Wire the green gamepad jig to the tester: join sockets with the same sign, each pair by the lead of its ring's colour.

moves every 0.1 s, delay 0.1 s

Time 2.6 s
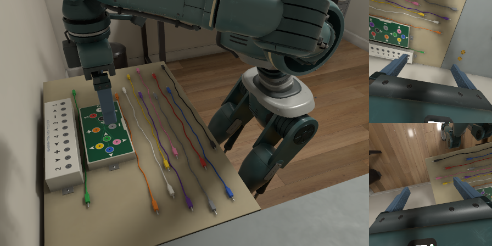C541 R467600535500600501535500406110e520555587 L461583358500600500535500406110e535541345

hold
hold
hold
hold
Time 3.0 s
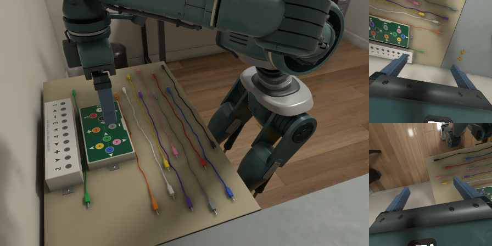C541 R468599535500600500535501406110e520555587 L462583357499600500535500406110e536541345

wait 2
R499501500500501500500
R496502499498502500500
R492504498497505499500e493507501
R488506497496507498500e487514502
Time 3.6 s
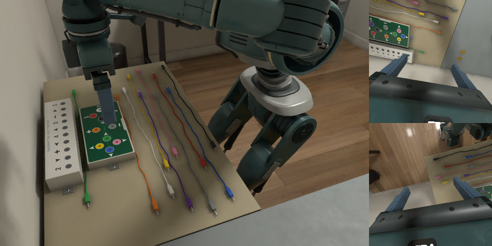C541 R467600534500600499533499405110e520555587 L462583357499600500535500406110e535541345

R485509495495509498500e484517501
R481512493494512497500e482520501
R478515491493514496500e477522498
R475519489493515495500e474523496
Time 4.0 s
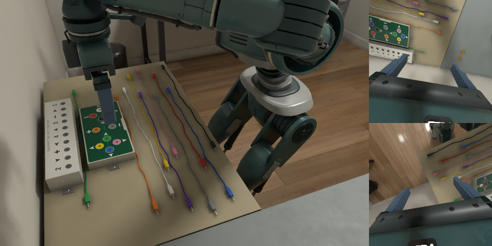C541 R458605531504599488514488402110e510565587 L462583357499600500535500406110e535541345

R472522486494517494500e470523493
R471525482496518492500
R470528478497518491500
R470531475499518490500e461523481
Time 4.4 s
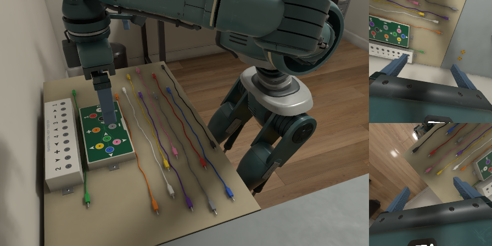C541 R445616523511597479486481403110e495576582 L462583357499600500535500406110e535541345

R471532472502518490500e460519476
R471532468506518491500e459514471
R473532466509517492500e459512466
R474531466511517494500e461509462
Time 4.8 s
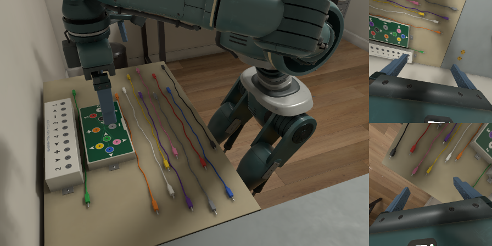C541 R432630510521596482458492410110e477583569 L462583357499600500535500406110e535541345

R475529467513517496500e464505459
R475525468515516499500e466499456
R475521471517515502500e470497454
R475515474518515505500e473493452
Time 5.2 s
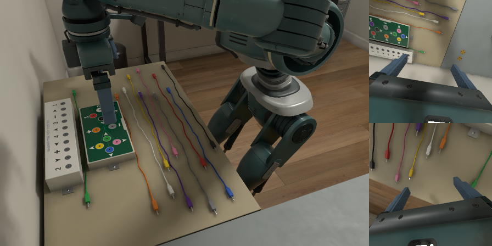C541 R421642496521598499436513424110e462584550 L462583357500600500535500406110e535541345

R475510477519515508500e478489453
R474504480518514511500e483488456
R473497483517512513500e487485457
R473492486515511514500e490485459
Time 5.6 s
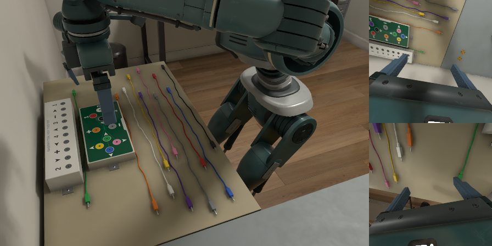C541 R410644486509597523419521445110e454578529 L462583357500600500535500406110e535541345

R475488487513510515500e493486464
R477486489512509515500e497488468
R479484490510508514500e499487471
R482485492507506513500e499488476
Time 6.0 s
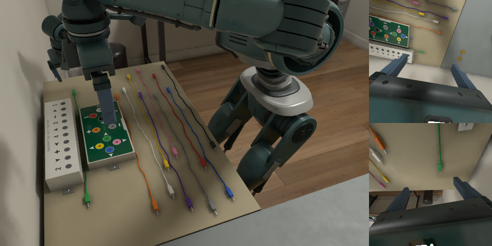C541 R399638481493591541409510461110e452572514 L462583357500600500535500406110e535541345

R486486494505505511500e500491483
R489489496504504508500e501494487
R493493497503502505500
R497497498
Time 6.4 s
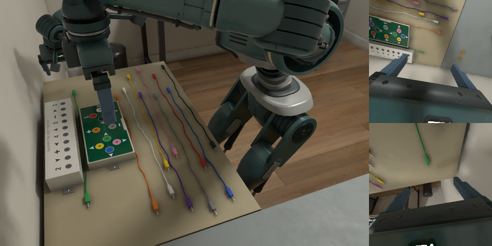C541 R394633479484587547406501467110e452569507 L462583357499600500535500406110e535541345

R500499500500500501500
hold
hold
R500501500500500500460 L499501500500499500460
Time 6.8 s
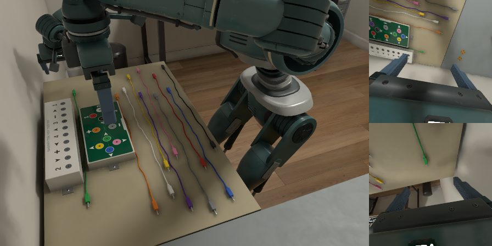C541 R394632479483587547406500467110e452569508 L462583357499600500535500406110e535541345

R500502500500500500460 L497506500499496501460
R500504500500500500460 L494511501497493501460
R500505500500500500460 L491517501496488501460
R500506500500500500460 L488522501495485502460
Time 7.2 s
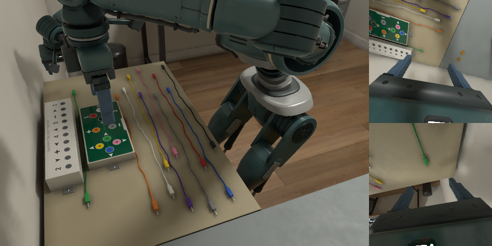C541 R394634479483587547406500467081e452570508 L459587358498600496545497411083e534541345

R500507500500500500460 L487525501494484503460
R500507500500500500460 L486524501494483503460
R500506500500500500460 L487524501494483503460
R500506500500500500465 L487524501494484503462
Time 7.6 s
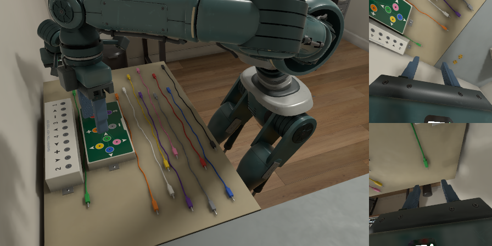C541 R394637479483587547406500467045e452571507 L453598358496599486567492426047e529544347

R500506500 L488524501494484503500
R500506500 L488523501494483503500
R500506500 L488522501494483503500e484503512
R500505500 L488522501494483503500e483504513
